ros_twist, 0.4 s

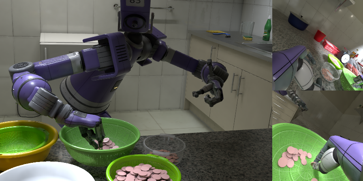R 298 -486 54, 33 18 -93, 81 44 38, 0, tips 15 38 124, 17 51 125, 6 44 64, -10 42 58. L 486 -100 147, -45 -82 -34, -88 48 0, 27, tips 16 -18 107, 16 -76 107, 6 -43 74, -10 -40 66. Camera 880 -1285 546, -47 83 -29, 86 51 5

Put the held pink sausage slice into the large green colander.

right_twist: {linear: {x: 0.000, y: 0.000, z: -0.041}, angular: {x: 0.00, y: 0.00, z: 0.00}}
right_gripper: {position: 0.000}
right_thumb: {thumb_x: 0.000, thumb_y: 0.000, thumb_z: 0.000}
right_index: {index_x: 0.000, index_y: 0.000, index_z: 0.000}
right_middle: {middle_x: 0.000, middle_y: 0.000, middle_z: 0.000}
right_ring: {ring_x: 0.000, ring_y: 0.000, ring_z: 0.000}
left_twist: {linear: {x: 0.000, y: 0.000, z: -0.005}, angular: {x: 0.00, y: 0.00, z: 0.00}}
left_gripper: {position: 0.027}
left_thumb: {thumb_x: 0.000, thumb_y: 0.000, thumb_z: 0.000}
left_index: {index_x: 0.000, index_y: 0.000, index_z: 0.000}
left_middle: {middle_x: 0.000, middle_y: 0.000, middle_z: 0.000}
left_ring: {ring_x: 0.000, ring_y: 0.000, ring_z: 0.000}
